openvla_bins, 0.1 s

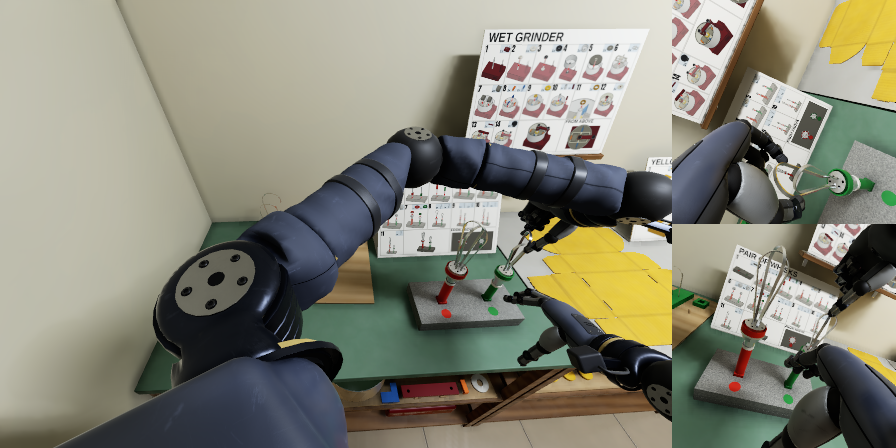R 361 206 506, -24 51 82, 18 -81 56, 96, tips 15 -12 123, 21 106 124, 4 106 125, -13 107 122, -28 104 102. L 426 34 564, -24 65 72, -39 61 -69, 25, tips 16 -20 124, 15 -73 125, 6 -45 62, -10 -43 56, -22 -42 51. Base. Head 61 42. Camera 680, 0 -75 -67

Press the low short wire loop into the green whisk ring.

128 128 128 128 128 128 255 128 128 128 128 128 128 128 128 128 128 128 128 128 128 128 129 129 128 128 129 129 24 128 128 128 128 128 128 128 128 128 128 128 128 128 128 128 128 128 128 128 128
